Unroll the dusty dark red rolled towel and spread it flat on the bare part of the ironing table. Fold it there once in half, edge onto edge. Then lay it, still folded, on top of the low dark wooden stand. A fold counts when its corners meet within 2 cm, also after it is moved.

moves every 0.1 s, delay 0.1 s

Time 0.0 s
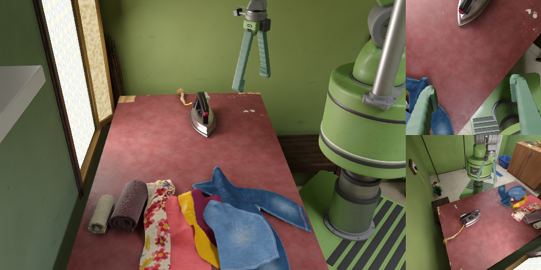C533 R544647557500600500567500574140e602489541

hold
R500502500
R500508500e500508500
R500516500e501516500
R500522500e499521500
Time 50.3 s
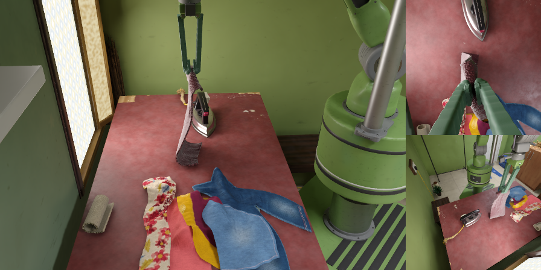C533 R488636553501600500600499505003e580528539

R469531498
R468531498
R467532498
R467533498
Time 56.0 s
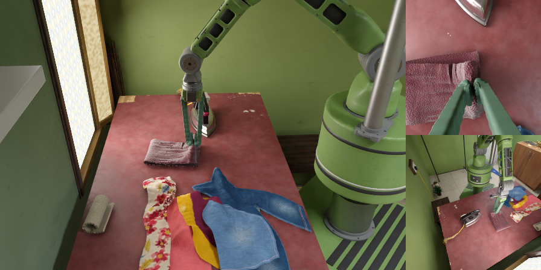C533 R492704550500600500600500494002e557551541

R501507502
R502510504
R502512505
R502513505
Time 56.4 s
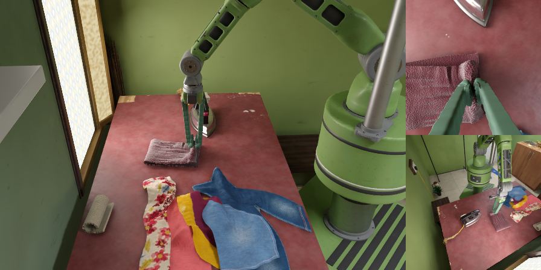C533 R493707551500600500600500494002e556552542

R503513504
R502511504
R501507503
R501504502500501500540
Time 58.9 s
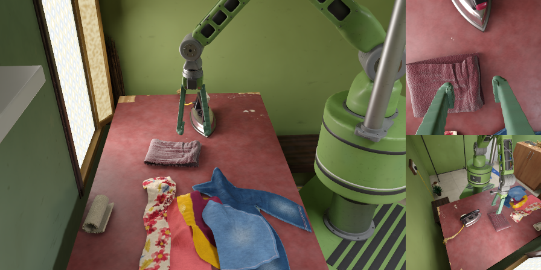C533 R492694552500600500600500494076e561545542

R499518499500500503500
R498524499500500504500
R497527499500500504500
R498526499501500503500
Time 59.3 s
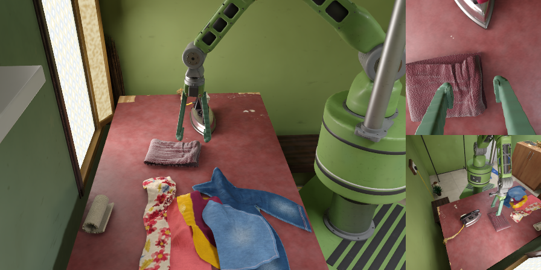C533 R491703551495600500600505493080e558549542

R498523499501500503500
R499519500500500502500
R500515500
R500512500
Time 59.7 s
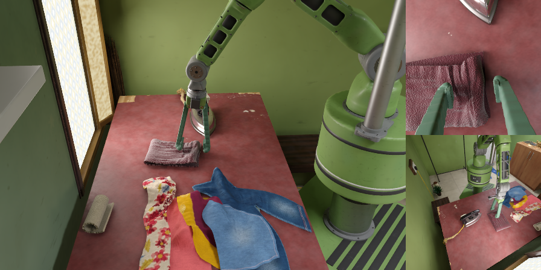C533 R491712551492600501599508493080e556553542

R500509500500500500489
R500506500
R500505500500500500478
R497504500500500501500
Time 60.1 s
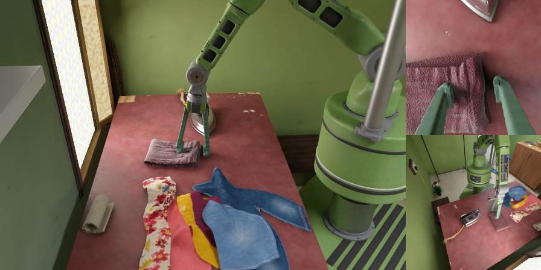C533 R491715551492600500599508493080e554555543

R496503500500500501469
R496502500500500500500
R496502500500500500490
R496503500500500501490
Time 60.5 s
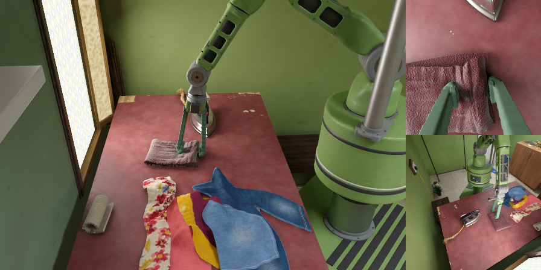C533 R488715551489599501599511493055e554555543

R496503500500500501490
R495503500500500502490
R494503500500500503490
R494501501
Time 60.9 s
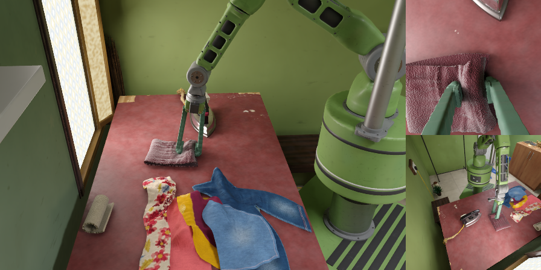C533 R486715551485599501599515494044e554555543

R494502501500500500490
R494502501500500499490
R494501500500500499490
R496502500500500499490
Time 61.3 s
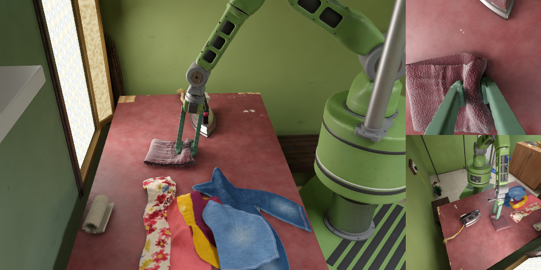C533 R484715552484599501598516494027e554556543

R499503500500500500490
R500502500500501500490
R501502500500501499491
R501503499500500499492
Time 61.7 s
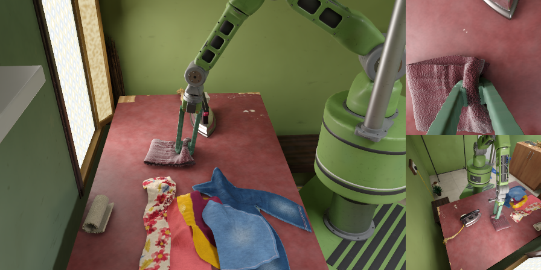C533 R482715552484599501598516493015e553556542

R501503499500500500492
R501503500500500500493
R501503500499500500493
hold
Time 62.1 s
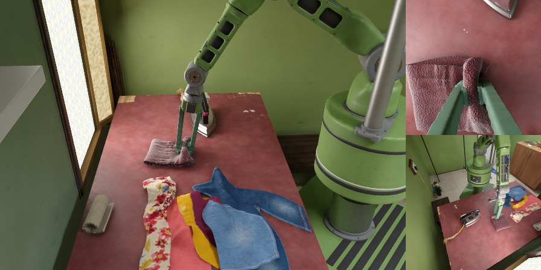C533 R482715552484599501598516494013e553556542

hold
hold
hold
hold
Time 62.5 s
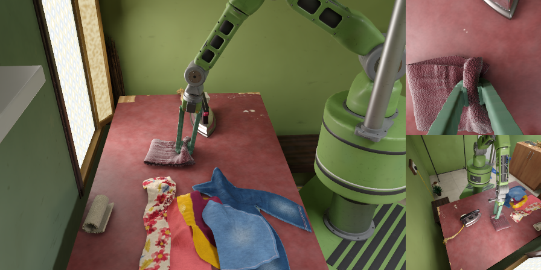C533 R482715552484599501598516493013e553556543

hold
R501500500
R500497500
R498491500
R497485500
R496479500
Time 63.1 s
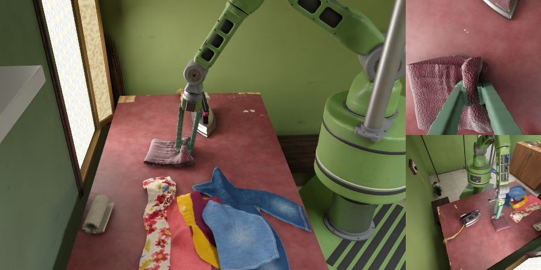C533 R482712552484599501599516493013e555554543

R494475500
R494473500
R494471500
R495468500
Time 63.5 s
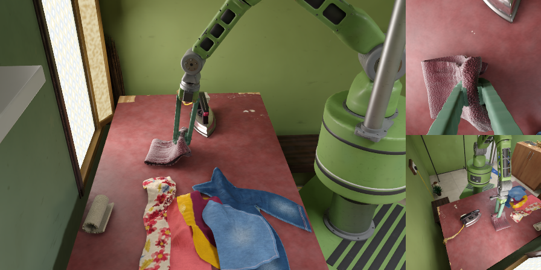C533 R480701552484599501599516493012e559548542

R495464500
R495462500
R495462501
R496463501
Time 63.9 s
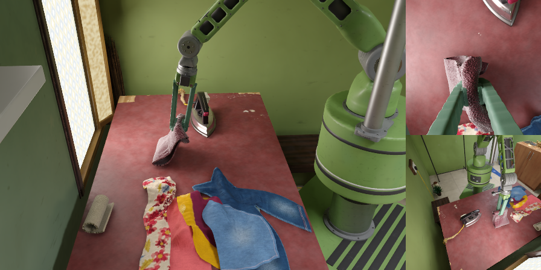C533 R477685552484599501599516493012e565541541

R496463500
R496467500
R497473500
R498481500
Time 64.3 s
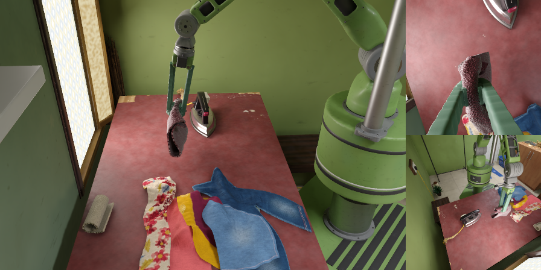C533 R476671552484599501599516493012e569537540

R499488500
R499495500
hold
hold
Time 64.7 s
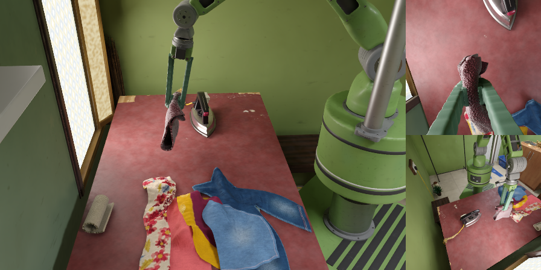C533 R475665552484599501599516493012e571535540

hold
hold
hold
hold
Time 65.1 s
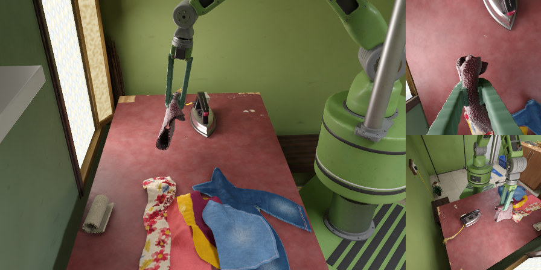C533 R475666552484599501599516493012e571535540

hold
hold
hold
hold
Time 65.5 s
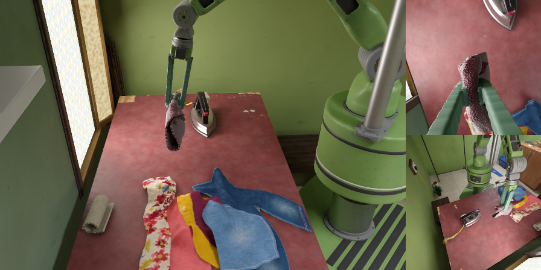C533 R475666552484599501599516493012e571535540

hold
hold
hold
hold
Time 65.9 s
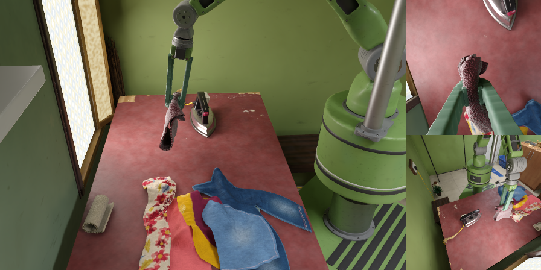C533 R475666552484599501599516493012e571535540

hold
hold
hold
hold
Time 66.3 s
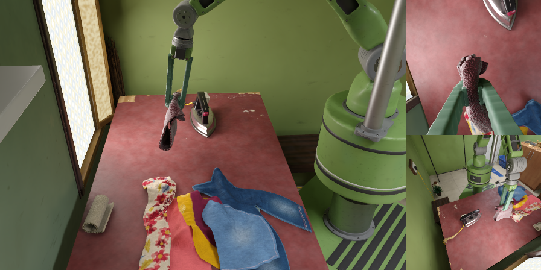C533 R475666552484599501599516493012e571535540

hold
hold
hold
hold
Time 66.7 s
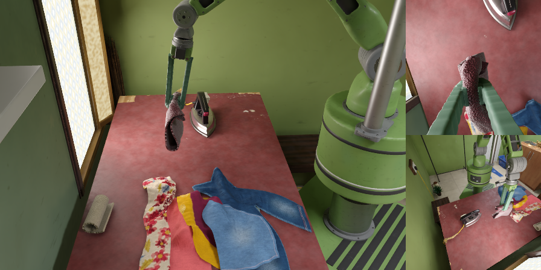C533 R475666552484599501599516493012e571535540

hold
hold
hold
hold
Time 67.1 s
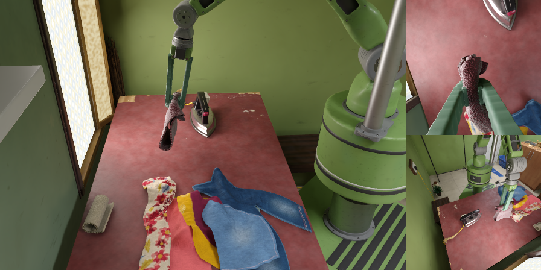C533 R475666552484599501599516493012e571535540

hold
hold
hold
hold
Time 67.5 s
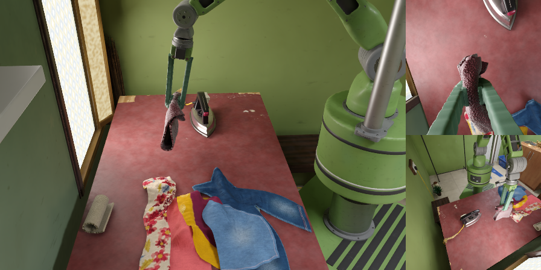C533 R475666552484599501599516493012e571535540

hold
hold
hold
hold
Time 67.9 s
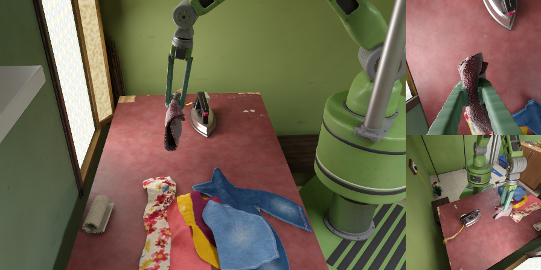C533 R475666552484599501599516493012e571535540

hold
hold
hold
hold
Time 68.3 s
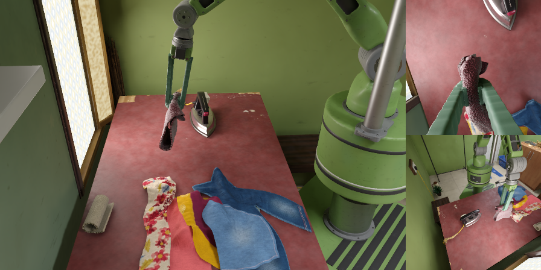C533 R475666552484599501599516493012e571535540

hold
hold
hold
hold
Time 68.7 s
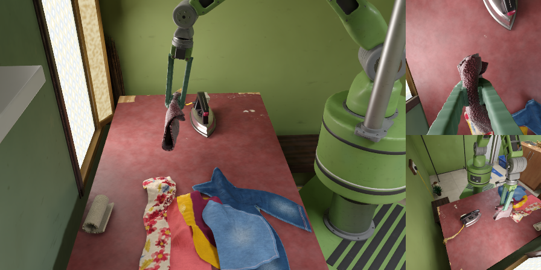C533 R475666552484599501599516493012e571535540

hold
hold
hold
hold
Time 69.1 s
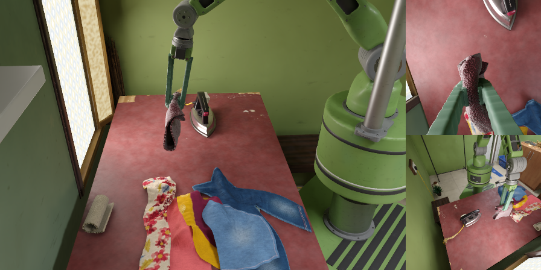C533 R475666552484599501599516493012e571535540

R502496506
R504492513
R508486522
R511481530
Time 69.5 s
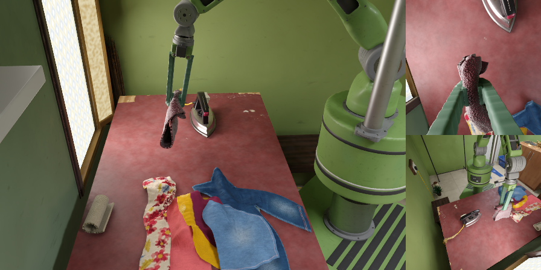C533 R477663556484599500599516493012e573533542

R514476539
R517473546
R519474548
R521477548
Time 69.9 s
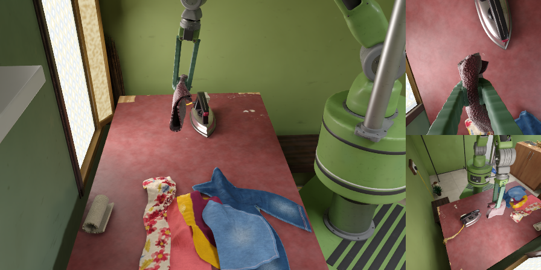C533 R483653574484599500598516493012e581529549

R524484547
R527490546
R531495547
R533497549
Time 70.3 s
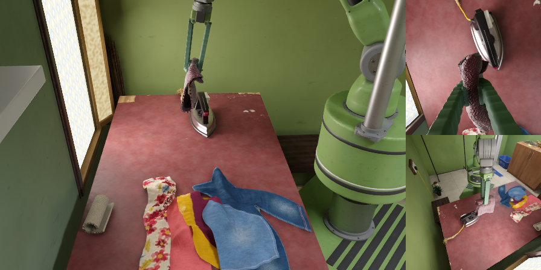C533 R494646594484599500598516493012e588526557

R534498550
R535498550
R535498550
R534498550
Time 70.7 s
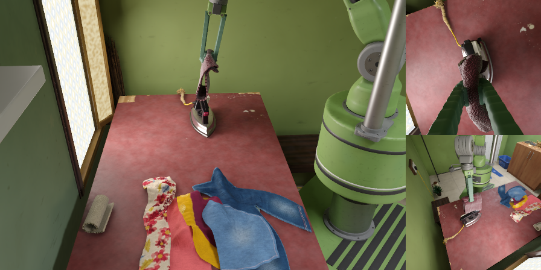C533 R509645616484599500598516493012e595525565

R533498548
R533499546
R535501544
R539503542
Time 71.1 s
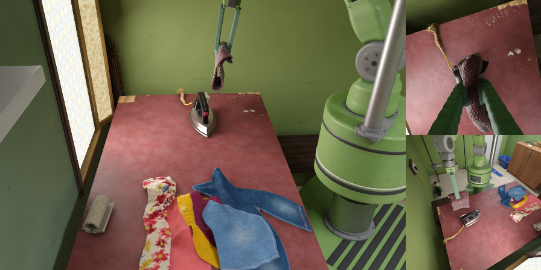C533 R524645637484599500598516493012e600527574

R544508537
R548512531
R548515526
R548515524
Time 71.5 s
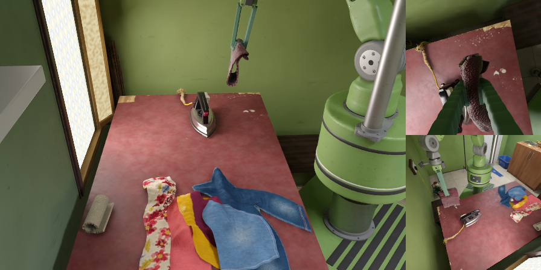C533 R541648651484599500598516493012e606527579

R549516524
R551517524501500499500
R552517525
R552517525
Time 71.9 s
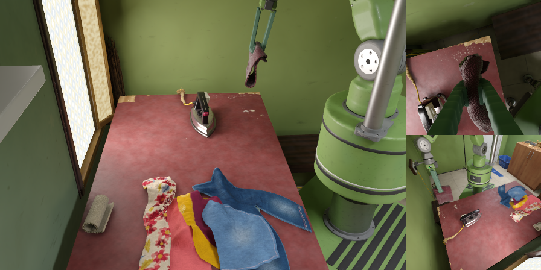C533 R563655662484599500598516494012e614528585

R550516525
R548516524
R549516524
R551517524
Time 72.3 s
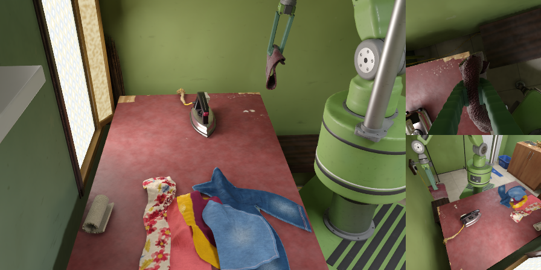C533 R588663674484599500598516494012e624532595

R550519524
R547523522
R539531518
R531539513
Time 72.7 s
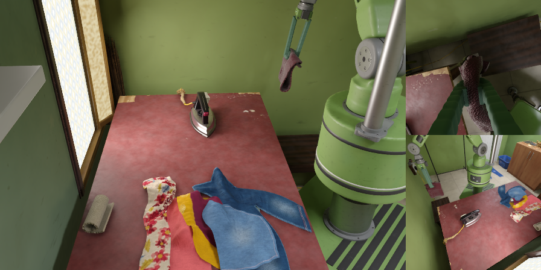C533 R609673684484599500598516494012e633540605

R522545508
R516549505
R514553504
R514556503
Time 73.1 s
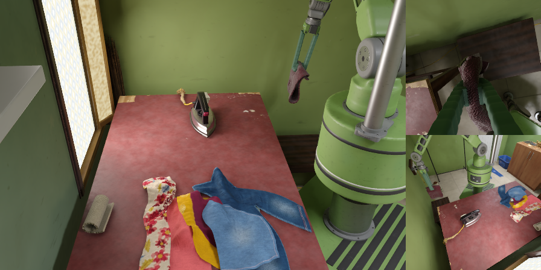C533 R619694687484599500599516494012e636551615

R514557503
R514555503
R513548503
R511539502
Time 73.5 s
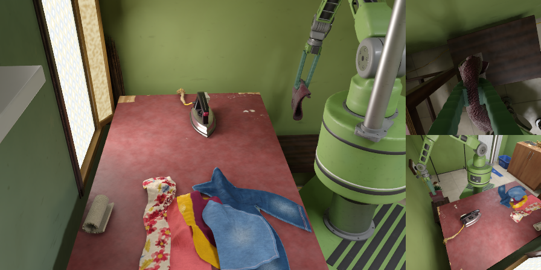C533 R624715688484599500599516494012e638563622

R507528502
R504518501
R502508501
R501502500
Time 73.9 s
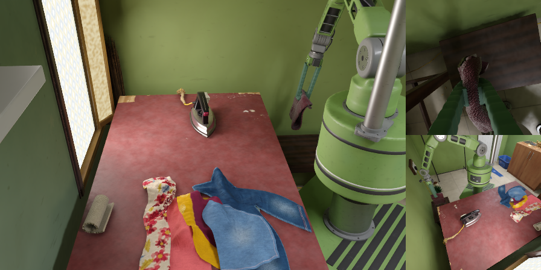C533 R628729689484599501599516494012e640573627

hold
hold
hold
hold
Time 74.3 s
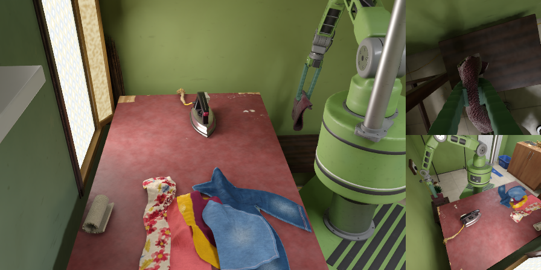C533 R628729689484599501599516494012e640573627

hold
hold
hold
hold
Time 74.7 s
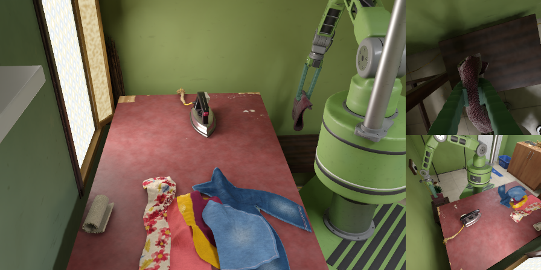C533 R628729689484599501599516494012e640573627

hold
hold
hold
hold
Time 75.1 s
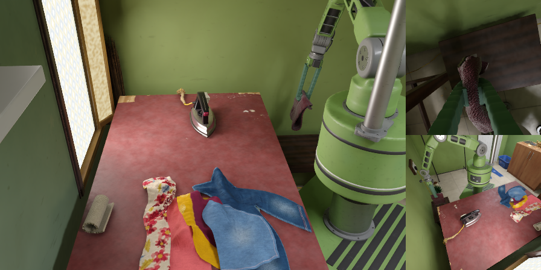C533 R628729689484599501599516494012e640573627

hold
hold
R498505500
R496512501
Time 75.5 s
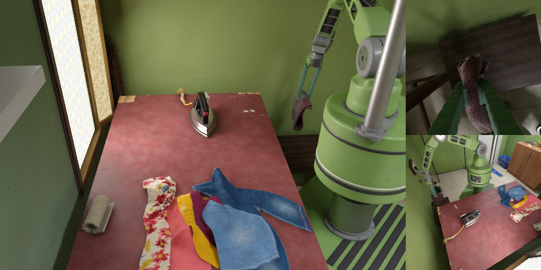C533 R628730689484599501599516494012e640574627

R493521502
R490528503
R487537503
R485543503
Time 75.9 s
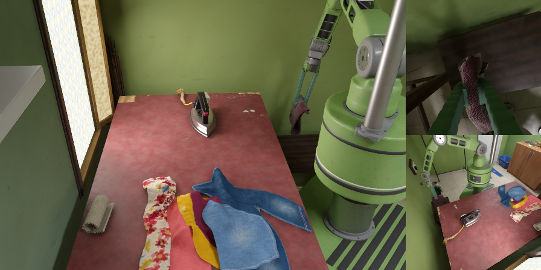C533 R625738690485599500599515494012e639580629

R485544503
R486541503
R488540502
R491540502
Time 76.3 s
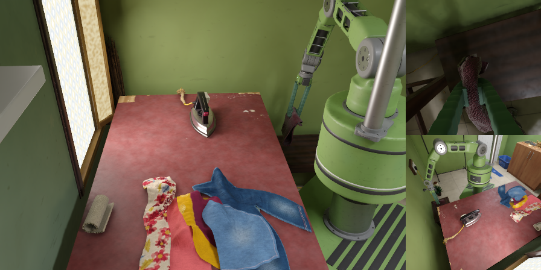C533 R619757691485599500599515494012e634597633

R496539502
R500536501
R505531500
R509527500
